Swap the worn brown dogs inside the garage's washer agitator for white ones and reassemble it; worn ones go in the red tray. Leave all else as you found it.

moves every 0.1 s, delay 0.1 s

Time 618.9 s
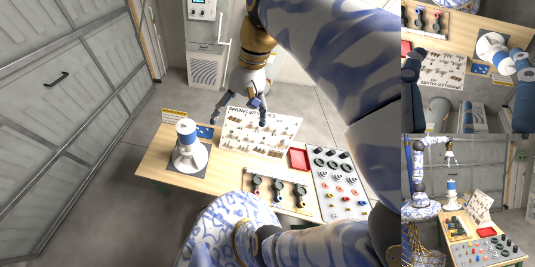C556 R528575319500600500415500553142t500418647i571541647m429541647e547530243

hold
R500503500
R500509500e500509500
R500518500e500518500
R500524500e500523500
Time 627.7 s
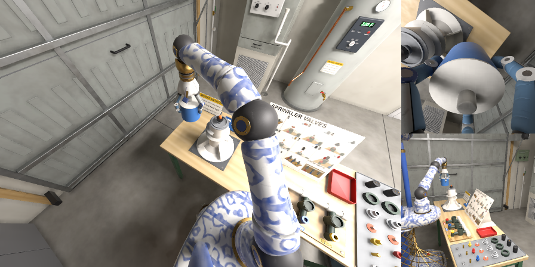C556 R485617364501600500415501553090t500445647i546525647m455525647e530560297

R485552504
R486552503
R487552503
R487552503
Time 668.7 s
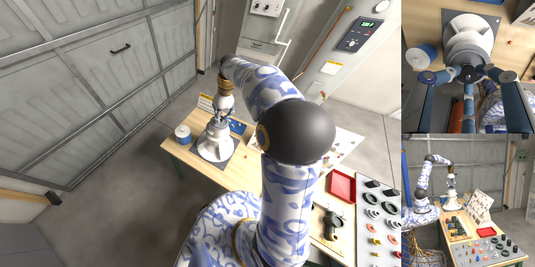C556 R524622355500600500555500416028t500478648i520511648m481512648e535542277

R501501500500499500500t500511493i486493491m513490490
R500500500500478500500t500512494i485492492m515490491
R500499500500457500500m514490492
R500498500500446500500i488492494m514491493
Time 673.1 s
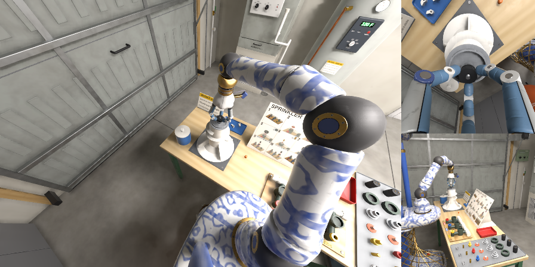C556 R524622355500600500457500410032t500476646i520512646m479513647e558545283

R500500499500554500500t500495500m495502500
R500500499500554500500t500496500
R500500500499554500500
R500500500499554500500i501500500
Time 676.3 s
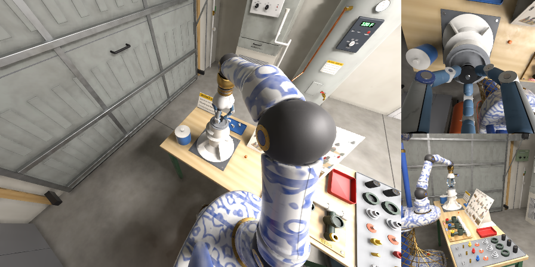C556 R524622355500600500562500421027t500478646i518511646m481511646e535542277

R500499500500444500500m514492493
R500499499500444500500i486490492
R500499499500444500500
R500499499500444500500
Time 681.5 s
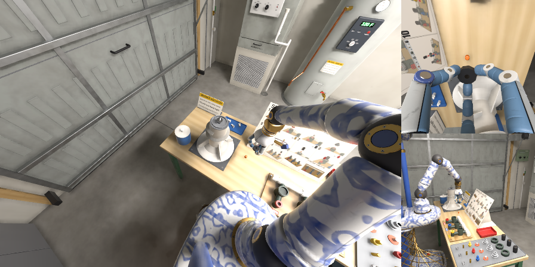C556 R576660330500600500405500469028t500477646i519510646m481510646e575543272

R525542487500520500500
R522541489500519499500
R516538492500517499500
R508533496500513499500
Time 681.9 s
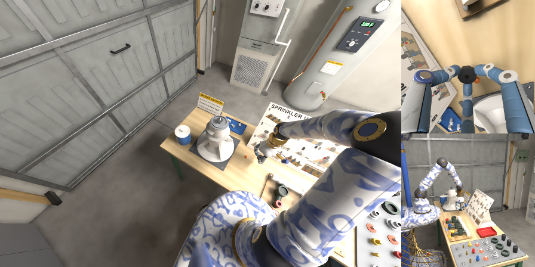C556 R586677326500600500400500497028t500477646i519510646m481510646e581550280

R503525499500508500500
R501517500i497498499m502497499
R500508500t500501500i499499500m501499500
Rt500499500i501500500m499500500
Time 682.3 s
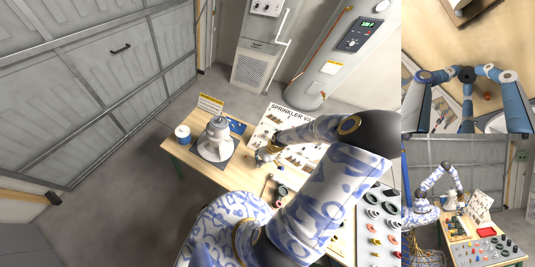C556 R588686325499600500400499507028t500477646i519510646m481510646e583554284

Rt500498500i501500500m499501500
Rt500498500i502501500m498501500
Rt500498500i502501500m498501500
R500500500t500496500i505503500m496502500
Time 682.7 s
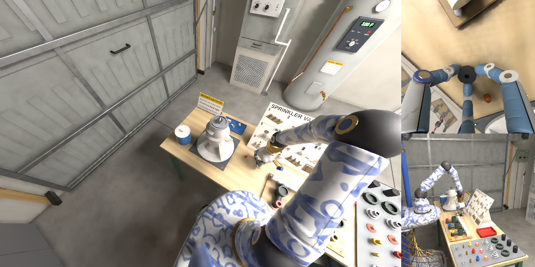C556 R587687325500600500400500507032t500474647i521511647m479511646e582554284

Ri505503500m496503500
Rt500497500i504503500
hold
Rm499501501
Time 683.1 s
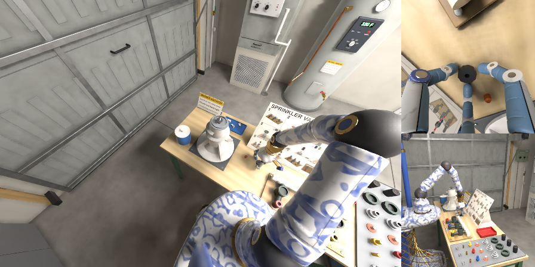C556 R587687325500600500400500507041t500471647i525513647m475514646e583554285

hold
hold
R500488500
R499476500i499500500m501500500
R494463502t500504499i495498498m505497498
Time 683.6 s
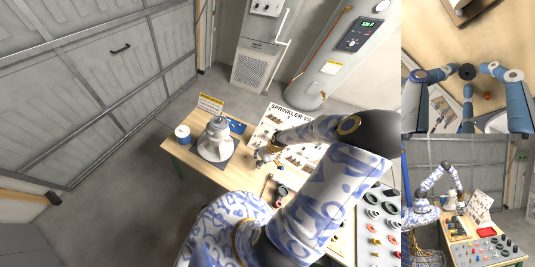C556 R587682325500600500400500507043t500470647i526514647m474515647e582551282

R488455506500500500500t500502500i498500500m501499500
R481451510t500503499i496498499m504498499
R475452513t500500501i501501501m499501501
R472454515
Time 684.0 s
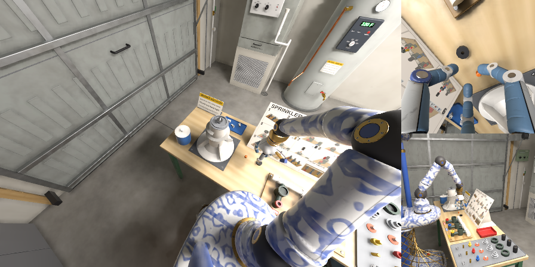C556 R580663329500600500400500507037t500473646i523513646m477513646e574542272

R471454515
R472454515i501500500
R473454515
R472454515
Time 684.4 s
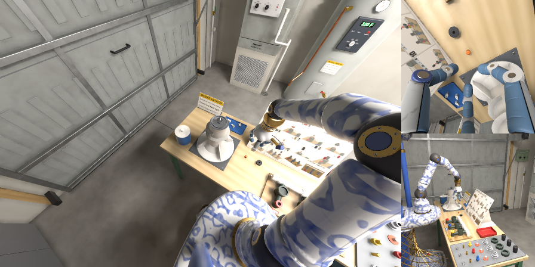C556 R568644335500600500400500507039t500472647i524514646m476514647e566537267

R472454514
R471454514
R471455515500500500500
R468458517
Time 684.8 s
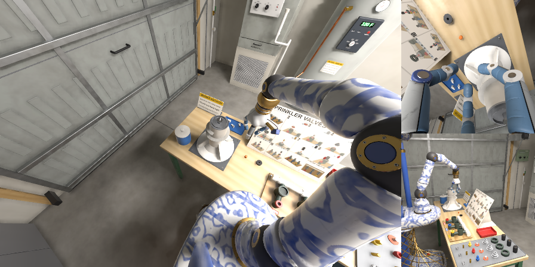C556 R558627340500600500400500506039t500472647i524514646m476514647e562536264

R466460517
R462464519
R459470520
R455484522
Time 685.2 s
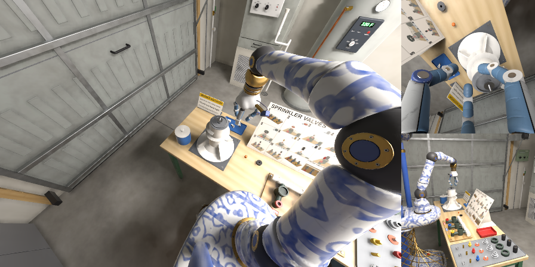C556 R543611347500600500400500506039t500472647i524514646m476514647e558536267

R454497521
R461510518
R473517512
R487513506
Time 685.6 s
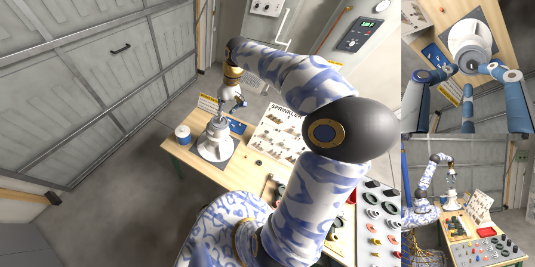C556 R525612355501600500400501506039t500472647i524514646m476514647e553542279

hold
hold
hold
R500509500
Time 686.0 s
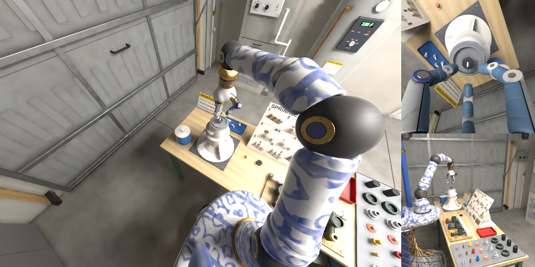C556 R524613355500600500400500506039t500472647i524514646m476514647e553542280

R500517500
R500522500
R500522499
R500520499
